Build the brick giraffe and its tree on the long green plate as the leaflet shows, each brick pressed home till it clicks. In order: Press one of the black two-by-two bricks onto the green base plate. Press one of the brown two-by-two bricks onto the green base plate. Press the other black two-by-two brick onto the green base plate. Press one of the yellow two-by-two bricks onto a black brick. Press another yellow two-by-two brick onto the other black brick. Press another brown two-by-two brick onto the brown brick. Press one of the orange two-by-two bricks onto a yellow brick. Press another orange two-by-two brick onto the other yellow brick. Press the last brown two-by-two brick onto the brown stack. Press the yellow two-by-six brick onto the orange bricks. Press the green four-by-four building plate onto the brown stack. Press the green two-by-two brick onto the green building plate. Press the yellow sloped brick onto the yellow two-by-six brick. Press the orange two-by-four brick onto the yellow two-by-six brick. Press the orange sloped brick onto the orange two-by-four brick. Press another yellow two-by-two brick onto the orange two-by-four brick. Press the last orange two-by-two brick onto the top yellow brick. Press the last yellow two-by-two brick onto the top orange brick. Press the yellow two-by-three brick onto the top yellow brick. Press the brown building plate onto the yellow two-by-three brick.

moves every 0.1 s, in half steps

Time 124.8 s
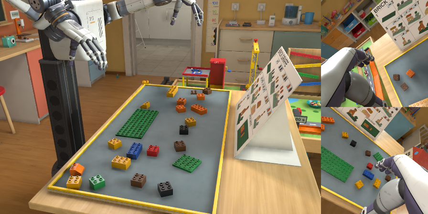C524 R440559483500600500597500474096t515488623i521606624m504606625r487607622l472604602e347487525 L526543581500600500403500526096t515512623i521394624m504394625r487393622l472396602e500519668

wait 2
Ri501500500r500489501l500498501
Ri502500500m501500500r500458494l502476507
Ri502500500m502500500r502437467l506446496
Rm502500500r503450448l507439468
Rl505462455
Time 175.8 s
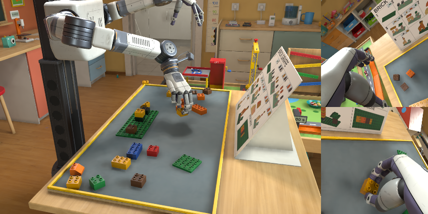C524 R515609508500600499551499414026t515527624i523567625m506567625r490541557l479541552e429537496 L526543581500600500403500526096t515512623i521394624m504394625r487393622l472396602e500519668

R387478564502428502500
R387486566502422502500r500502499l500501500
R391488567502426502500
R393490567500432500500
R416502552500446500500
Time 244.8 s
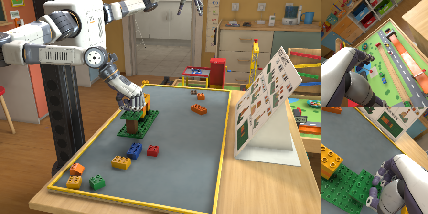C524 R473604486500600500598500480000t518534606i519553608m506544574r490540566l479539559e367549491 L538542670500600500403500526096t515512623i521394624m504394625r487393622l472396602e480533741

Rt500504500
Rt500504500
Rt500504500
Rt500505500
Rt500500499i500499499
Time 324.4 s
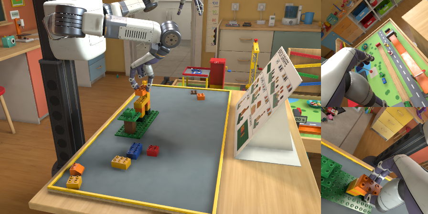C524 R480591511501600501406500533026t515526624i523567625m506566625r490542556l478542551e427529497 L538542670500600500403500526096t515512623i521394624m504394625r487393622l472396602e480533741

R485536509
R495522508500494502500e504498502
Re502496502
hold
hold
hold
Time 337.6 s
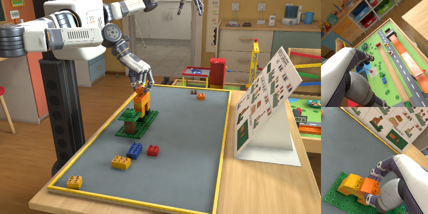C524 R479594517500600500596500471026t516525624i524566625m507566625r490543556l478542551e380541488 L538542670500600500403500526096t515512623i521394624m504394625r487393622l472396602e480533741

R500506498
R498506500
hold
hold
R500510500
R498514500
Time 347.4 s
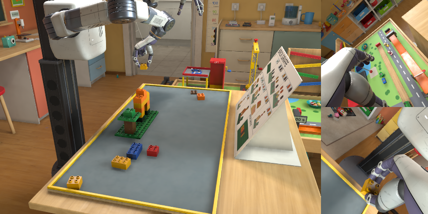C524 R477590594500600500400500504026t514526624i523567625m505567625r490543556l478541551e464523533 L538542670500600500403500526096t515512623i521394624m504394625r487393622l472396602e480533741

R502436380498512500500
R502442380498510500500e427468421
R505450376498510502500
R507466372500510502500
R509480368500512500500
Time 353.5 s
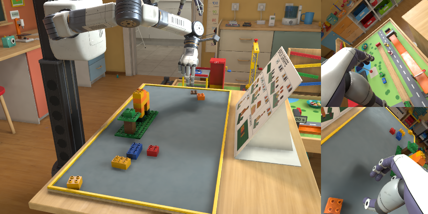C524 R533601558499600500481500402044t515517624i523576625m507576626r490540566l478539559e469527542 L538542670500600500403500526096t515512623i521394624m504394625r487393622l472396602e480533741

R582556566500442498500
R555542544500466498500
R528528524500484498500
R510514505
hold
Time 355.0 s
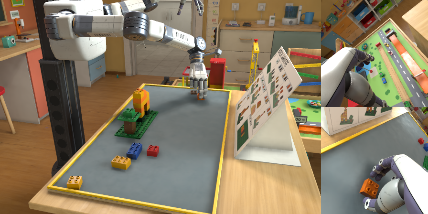C524 R543619565500600500503500400044t515517624i523576625m507576626r490540566l478539559e474541553 L538542670500600500403500526096t515512623i521394624m504394625r487393622l472396602e480533741

hold
hold
hold
Rt500505500i500496500m500494500
hold
Ri500496500m500494500
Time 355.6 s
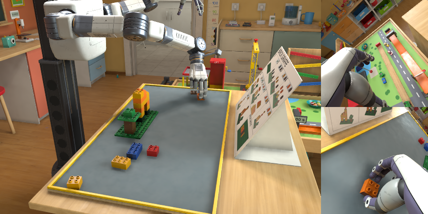C524 R543619565500600500503500400036t515521624i523573625m507571626r490540566l478539559e474542553 L538542670500600500403500526096t515512623i521394624m504394625r487393622l472396602e480533741

Rt500504500i500496500m500494500
Rt500504500i500496500m500494500
Rt500504500i500496500m500494499
Rt500499500i500496500m500500499
Ri500496500
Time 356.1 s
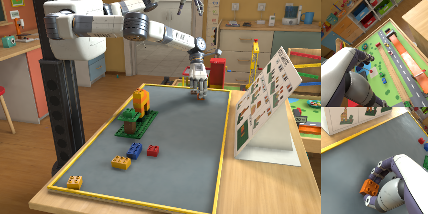C524 R543619565500600500503500400030t515522625i523567625m507567625r490540566l478539559e474542553 L538542670500600500403500526096t515512623i521394624m504394625r487393622l472396602e480533741

hold
Rt501514497i500497499m499493498r500500499l501500499
Rt502527492i499491497m499487496r500500497l501500497
Rt503536487i498486495m499484493
Rt503533488i498485495m499484493r500500497l501500497
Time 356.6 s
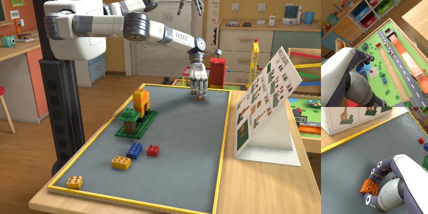C524 R543619565500600500503500400026t515525624i523566625m506566625r490540563l479539557e474542553 L538542670500600500403500526096t515512623i521394624m504394625r487393622l472396602e480533741

Rm499483493r500500497l501501498
Rl501501498
Rr500500497l500500498
R498492500
R498476500r500501497l500500498
R483454487500494500500
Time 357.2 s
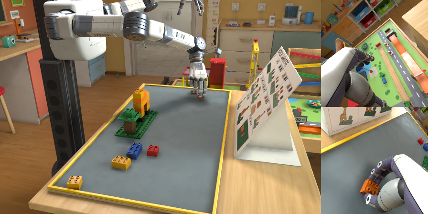C524 R543617565500600500503500400026t516525624i523566625m506566625r491540559l479540553e474541552 L538542670500600500403500526096t515512623i521394624m504394625r487393622l472396602e480533741

R458432467500484500500
R430424445500472500500r499501498l500501499
R412430434502460500500
R403440427502450502500
R399446425500444502500r500502499l500501499
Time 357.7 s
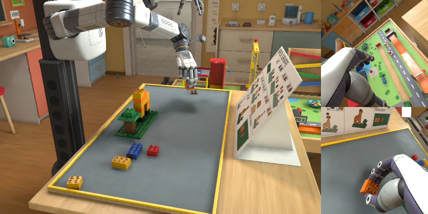C524 R526601552501600500529500404026t516525624i523566625m506566625r490542556l479541552e459523526 L538542670500600500403500526096t515512623i521394624m504394625r487393622l472396602e480533741

R399450427500440502500
R397452427500438502500
R397456425500438502500
R395460425500438502500
R395464423500440502500
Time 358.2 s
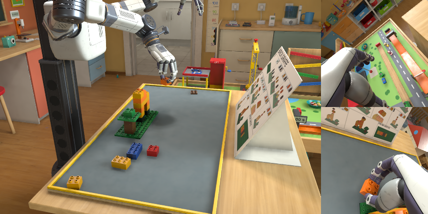C524 R503590536500600500570500429026t516525624i523566625m506566625r490543556l478542551e422518497 L538542670500600500403500526096t515512623i521394624m504394625r487393622l472396602e480533741

R395466423500442500500
R399470425502448500500
R405474427502456500500
R426488435500466502500
R459512449498478502500
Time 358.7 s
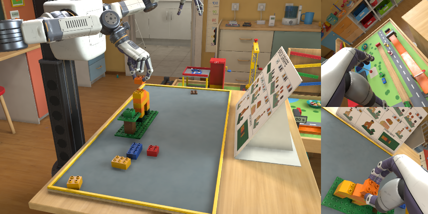C524 R477582516501600501595499468026t516525624i523566625m506566625r490543556l478542551e378539488 L538542669500600500403500526096t515512623i521394624m504394625r487393622l472396602e480533741

R488524465
R501520482500496502500
R503510492
Rt502532488i498484495
hold
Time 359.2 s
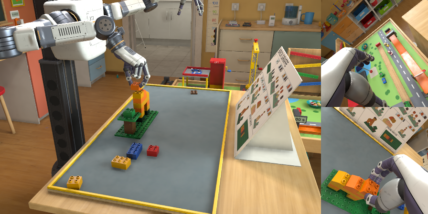C524 R476585511500600500596500473026t516525624i523566625m506566625r490543556l478542551e374543489 L538542670500600500403500526096t515512623i521394624m504394625r487393622l472396602e480533741

hold
hold
R506506498500498500500
R510512497500496500500
R508512495500496500500
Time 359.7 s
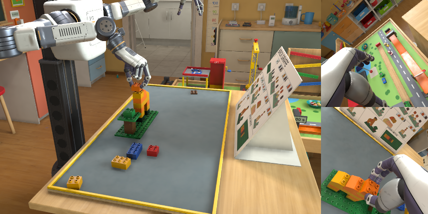C524 R477587511500600500597500474026t515525624i523566625m506566625r490543556l478542551e375542489 L538542670500600500403500526096t515512623i521394624m504394625r487393622l472396602e480533741

R504508496
R502506498
R500506500
hold
hold
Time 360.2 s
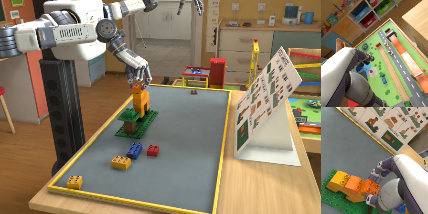C524 R477588510500600500597500475026t515525624i523566625m506565625r490543556l478542551e375542489 L538542670500600500403500526096t515512623i521394624m504394625r487393622l472396602e480533741

hold
R502506498
R502510500
R500516500
R498524502
R496530500
R496526502
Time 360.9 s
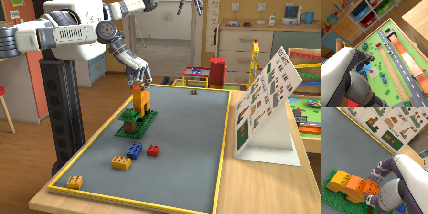C524 R477589511501600500597499475025t515525624i523565625m506565625r490543556l478542551e375542489 L538542670500600500403500526096t515512623i521394624m504394625r487393622l472396602e480533741

Rt504533488i498486496m500484494
hold
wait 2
R498516500t502517495i500492498m499492497
R500508500t500499500i500499500m500499500
R500504500t500498500i500502500m500502500
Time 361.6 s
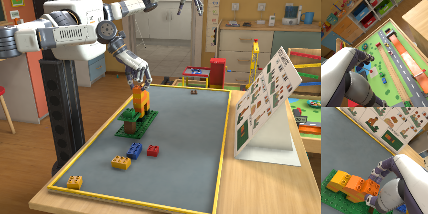C524 R477589510501600500597499475027t515524624i523566625m506566625r490543556l478542551e375542489 L538542670500600500403500526096t515512623i521394624m504394625r487393622l472396602e480533741

R500502500t500496500i499504500m500504500
R500498500t500492500i500510500m500510500r500499502l500499501
R500492500r500497503l501497503
R500480500t500496500i501505500r500499505l501498505
R497468490500502500500t501500500r500499503
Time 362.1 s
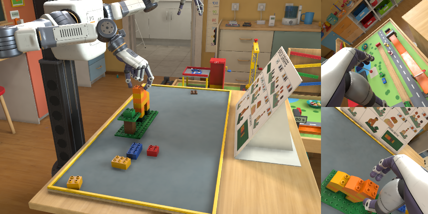C524 R477587510500600500597500475046t514516624i523576625m506576625r490541560l479539555e375542489 L538542670500600500403500526096t515512623i521394624m504394625r487393622l472396602e480533741

R487462453500512500500r500501504l500500502
R478468410500524500500r500499505l500501503
R470488382500536500500t500501500l500500503
R469508370500544500500r500499503
R467520367500548500500l500500502
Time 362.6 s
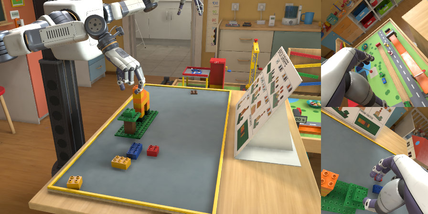C524 R471583486500600501587500450044t515517624i523576625m506577625r490540566l478539558e368547490 L538542670500600500403500526096t515512623i521394624m504394625r487393622l472396602e480533741

R467522367500552500500
R465524369498556500500
R463526371498558500500
R457532375498558500500
R450538378498558502500
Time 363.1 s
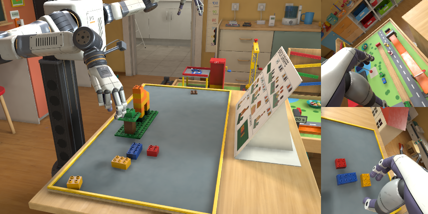C524 R461589454500600501554500416044t515517624i523576625m506577625r490540566l478540560e366547491 L538542670500600500403500526096t515512623i521394624m504394625r487393622l472396602e480533741

R442546382498556502500
R438552387498554500500
R435556391498552500500
R435556393498548500500
R441552402498540500500
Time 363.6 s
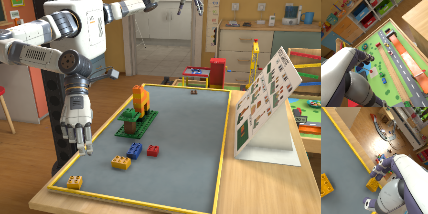C524 R446602426500600500513500401044t515517624i523576625m506577625r490540566l478540560e368546490 L538542670500600500403500526096t515512623i521394624m504394625r487393622l472396602e480533741

R446548414500532500500
R466536442498520500500
R482522467498510500500
R497510490
hold
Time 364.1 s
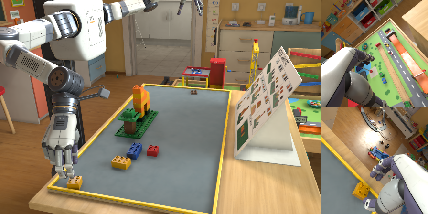C524 R439609415500600500500500400044t515517624i523576625m506577625r490540566l478540560e373544489 L538542670500600500403500526096t515512623i521394624m504394625r487393622l472396602e480533741

hold
R500500500
hold
R500510500
R502526500500502500500
R502540500500504500500
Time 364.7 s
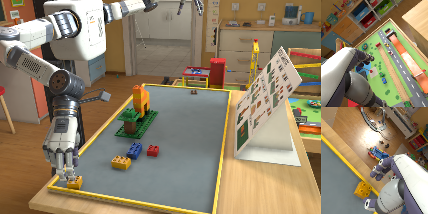C524 R439612415500600500499500400044t515517624i523576625m506577625r490540566l478540560e374544489 L538542670500600500403500526096t515512623i521394624m504394625r487393622l472396602e480533741

R502544498
R502538500
R500524500
R500512500
R500504500
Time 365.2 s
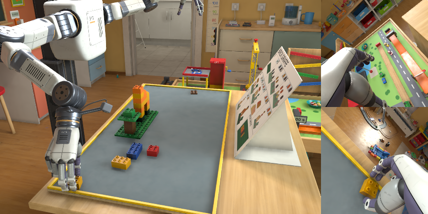C524 R440619415500600500498500400044t515517624i523576625m506577625r490540566l478540560e377544489 L538542670500600500403500526096t515512623i521394624m504394625r487393622l472396602e480533741

hold
hold
Rt500505500i500496500m500496500
hold
R500500498i500496500m500496500
Rt500503500i500496500m500496500
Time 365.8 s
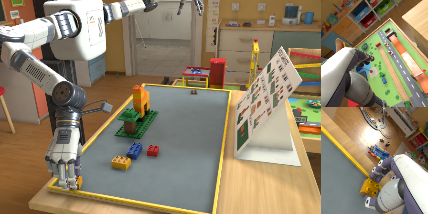C524 R440619415500600500498500400035t515522624i523572625m506572625r490540566l478540560e377544489 L538542670500600500403500526096t515512623i521394624m504394625r487393622l472396602e480533741

Rt500503500i500496500m500496500
Rt500503500i500496500m500496500
Rt500503500i500496500m500496500
Rt500499500i500496500m500496500
Rt500505499i500498499m500498499
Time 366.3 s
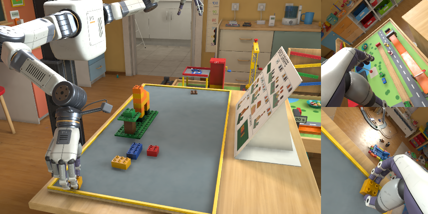C524 R440619415500600500498500400030t515522624i524567625m506567625r490540566l478540560e377544488 L538542670500600500403500526096t515512623i521394624m504394625r487393622l472396602e480533741

Rt501518495i499493498m500493497r500500498l501500498
Rt503531490i498488496m499489495r500500497
Rt503533488i498485495m499486494l501500497
R500500502i498484495m499485494r500500497
Rr500500497l500500498
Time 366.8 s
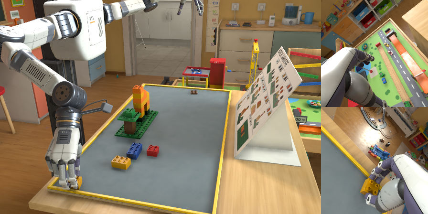C524 R440619415500600500498500400026t515526624i523567625m506567625r490540563l479540557e377544489 L538542670500600500403500526096t515512623i521394624m504394625r487393622l472396602e480533741

Rr500500497l500500498
Rr500500497l500500498
R500490500
R500474502r500501497l500501498
R508452523500494500500
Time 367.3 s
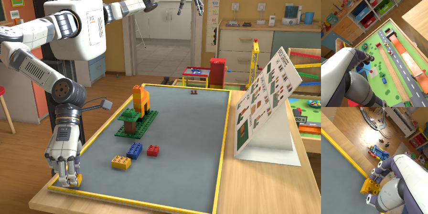C524 R440617415500600500498500400026t515526624i523567625m506567625r490540559l479540554e376544489 L538542670500600500403500526096t515512623i521394624m504394625r487393622l472396602e480533741

R520432558500486500500
R532426590500474500500r499501499l500501498
R538432611500464500500
R542442621502456502500
R543448625502450502500r500501499e465516514
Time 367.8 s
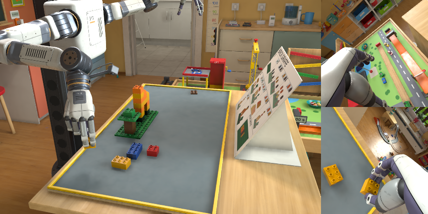C524 R448599440500600500525500403026t515526624i523567625m506567625r490542557l478541551e364547492 L538542670500600500403500526096t515512623i521394624m504394625r487393622l472396602e480533741

R545450625502446500500e469516512
R543452625502444500500e479512509
R545454627502444500500e488508505
R545456629502442500500
R547458630502442500500
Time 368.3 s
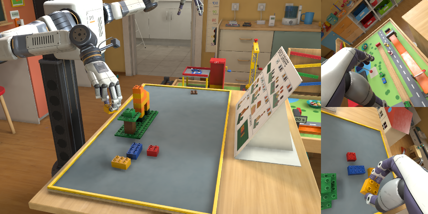C524 R458588468500600499563499423026t515526624i523567625m506567625r490542556l478542551e359549494 L538542670500600500403500526096t515512623i521394624m504394625r487393622l472396602e480533741

R547462630502444500500
R547466632502446500500
R547466632502448500500
R545468627502452500500
R544470619502460500500
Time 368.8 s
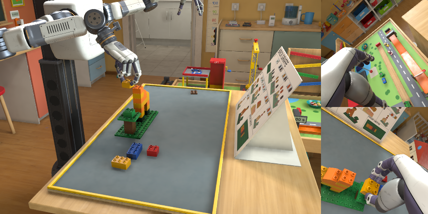C524 R470579503500600499592500461026t515526624i523567625m506567625r490542556l478542551e367545491 L538542670500600500403500526096t515512623i521394624m504394625r487393622l472396602e480533741

R540486591502470500500
R531510550502482500500
R521522515502490500500
R510520499
R504510494
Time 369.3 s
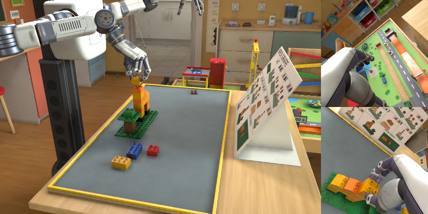C524 R476580512500600500596500473026t515526624i523567625m506567625r490542556l478542551e375541489 L538542670500600500403500526096t515512623i521394624m504394625r487393622l472396602e480533741

hold
hold
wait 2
R502506498
R504512496500498500500
R504514494
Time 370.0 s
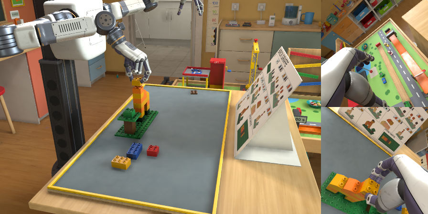C524 R477582511500600500596500473026t515526624i523567625m506567625r490542556l478542551e375542489 L538542670500600500403500526096t515512623i521394624m504394625r487393622l472396602e480533741

R502510494
R500506498
R498506500
hold
hold
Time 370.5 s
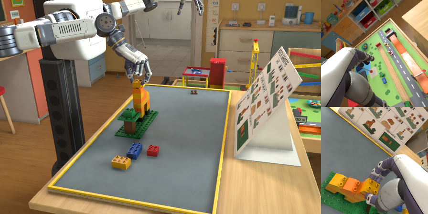C524 R477583511501600500596500473026t515527624i523567625m506567625r490542556l478542551e375542489 L538542670500600500403500526096t515512623i521394624m504394625r487393622l472396602e480533741

R498506498
R498506496
R498510496
R498516500
R498524502
R496530502
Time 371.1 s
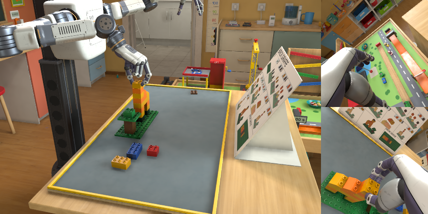C524 R477584510501600500596499473026t515526624i523567625m506567624r490542556l478542551e374542489 L538542670500600500403500526096t515512623i521394624m504394625r487393622l472396602e480533741

hold
hold
hold
hold
R498516500t503524492i499488497m500488496r500501500
R500508500t501508498i500496499m500496499
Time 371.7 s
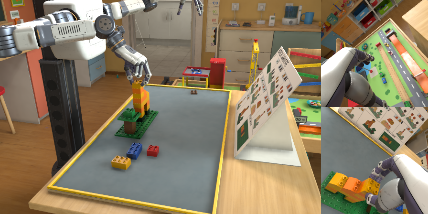C524 R477584511501600500596499473026t515527624i523567625m506567624r490543556l478542551e374542489 L538542670500600500403500526096t515512623i521394624m504394625r487393622l472396602e480533741

R500504500t500499500i500501500m500501500r500499500
R500502500500498502500t500497500i500503500m500503500r500499500
R500500502t500496500i500505500m500505500
R500496502t500491500i500509500m500508500r500500503l500500503
R500482500t500493500i500506500m500506500r500499504l500499503
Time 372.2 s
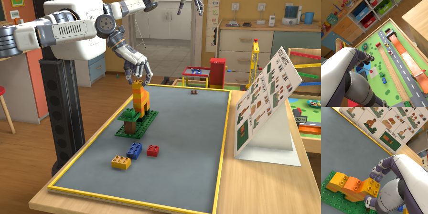C524 R477584511500600500597500474041t515519624i523575625m506575625r490542558l478541552e375542489 L538542670500600500403500526096t515512623i521394624m504394625r487393622l472396602e480533741

R499466492500504500500r500499507l501498506
R495454456500520500500t500499500l500499503
R488454417500538500500t500500501m500500501r500499504l500500503
R482468384500556500500r500500502l500500502
R481486374500566500500r500500502
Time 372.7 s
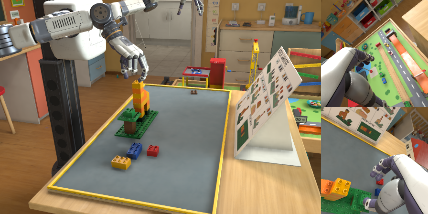C524 R475575497500600500588500453045t515517624i523577625m506577625r490540564l478540557e373542489 L538542670500600500403500526096t515512623i521394624m504394625r487393622l472396602e480533741

R481498370500574500500
R482504376500578500500l500500501
R484526387498580502500
R485552397498580502500
R487572405498578502500l501499501
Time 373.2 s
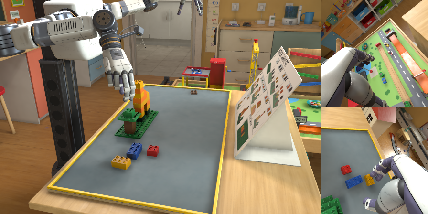C524 R470579467500600501541501409045t515517625i523577625m506576626r490540566l478540559e377541489 L538542670500600500403500526096t515512623i521394624m504394625r487393622l472396602e480533741

R488582407498580500500e551488493 Le498500500
R488588409498578500500e560484496
R488590407498574500500
R488590417498562502500
R489584431498550502500
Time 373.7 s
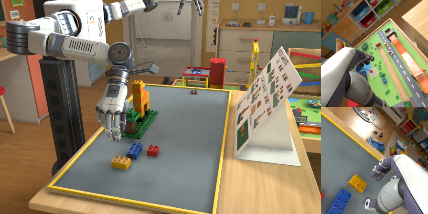C524 R467602443500600501475500403045t515517625i523577625m506576626r490540566l479539560e391539487 L538542670500600500403500526096t515512623i521394624m504394625r487393622l472396602e480533741

R493560455498530500500
R498536478498514500500
hold
R500504500
hold
hold
